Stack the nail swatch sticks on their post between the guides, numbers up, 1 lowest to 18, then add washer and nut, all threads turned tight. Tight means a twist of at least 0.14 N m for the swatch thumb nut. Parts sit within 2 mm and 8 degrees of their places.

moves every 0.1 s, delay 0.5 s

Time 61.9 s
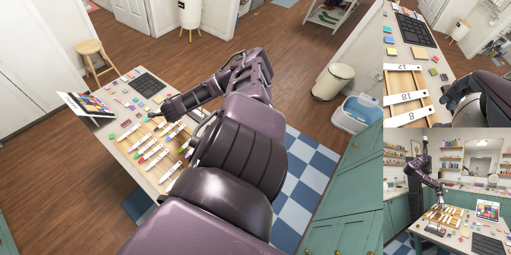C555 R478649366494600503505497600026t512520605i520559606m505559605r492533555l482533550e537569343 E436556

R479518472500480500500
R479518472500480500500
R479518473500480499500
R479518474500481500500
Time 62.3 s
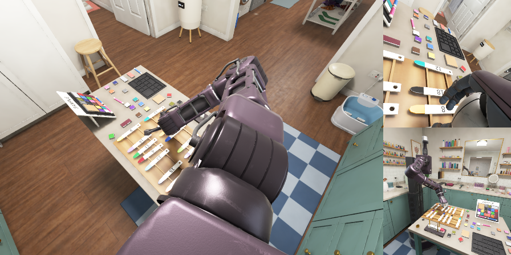C555 R470653355493600502476497597026t512520605i520559606m505559605r492533555l482533550e535574342 E436556

R482516477500483500500
R487512482500487500500
R493507489500493500500
hold
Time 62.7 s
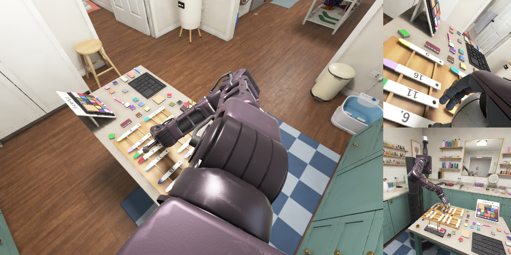C555 R461661343494600500450497586026t512520605i520559606m505559605r492533555l482533550e531582340 E436556

hold
R500500499
R500500499500500500500
R500504499
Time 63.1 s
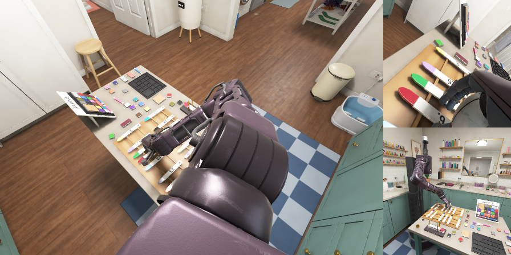C555 R454666335495600499432498573026t512520605i520559606m505559605r492533555l482533550e528588337 E436556

R500510499
R500511499
hold
R501502499
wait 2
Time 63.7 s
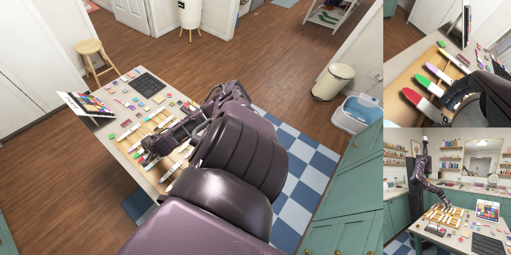C555 R454667335495600499431497573026t512520605i520559606m505559605r492533555l482533550e527589337 E436556

Rt500505500i500494500m500495500
hold
Rt500505500i500493500m500495500
Rt500504500i500493500m500495500
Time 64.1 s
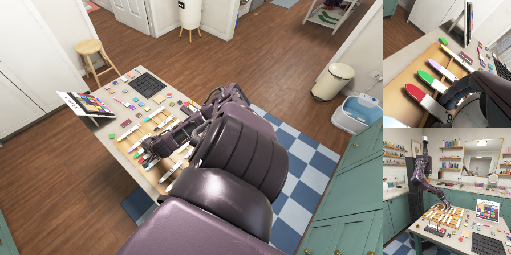C555 R454669335495600498432498573026t512520605i520559606m505559605r492533555l482533550e527591336 E436556

Rt501500500i500493500m500495500
Rt500502500i500497499m500499500
Rt501508498i499497498m500499499
Rt501513496i499497498m500498498r500500498l501500498
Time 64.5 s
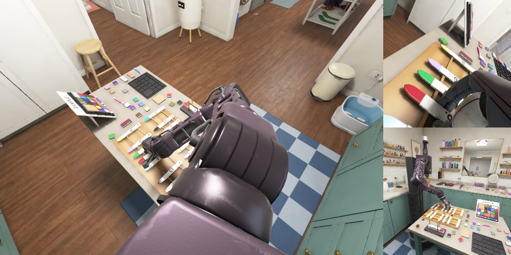C555 R454669335495600498432497573018t512524605i520554606m505554605r492533555l482533550e527591336 E436556

R500499500i499496498
R502490501500501500500t501511497i499493498m499495498r500500497
R505480505500504500500t501509498l500500498e505481510
R512477513500510500500r500500498
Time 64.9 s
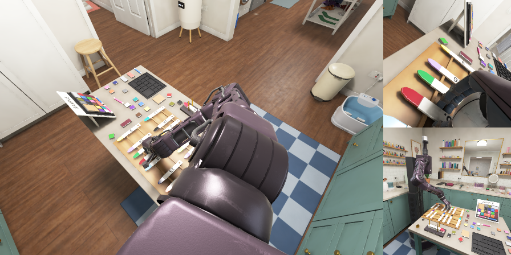C555 R454669335495600498432497573016t512523605i521550606m506552606r492533555l482533550e527591336 E436556

R517479521500516500500
R521481525500519500500t502511497i499494498r500500498l501501498
R522481526500519500500
R522482526500519500500m500496499r500500498
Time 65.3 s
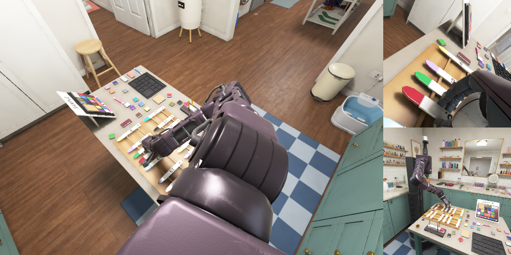C555 R455667335495600498432498574014t512526604i521551606m505553605r492533553l483533548e527590337 E436556

R521483526500519500500r499501498l500500498
R521484526500520500500
R521486526501520500500
R521488526501519499500
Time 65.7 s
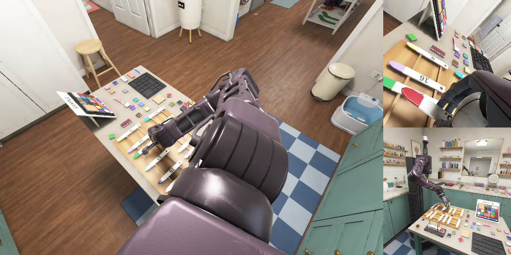C555 R462658344494600499450498587014t512525605i521550606m505552605r492533551l483533546e531582340 E436556

R521490525500519499500r500501499l500501499
R521492525500519500500
R521494526500519500500
R521496526500519500500
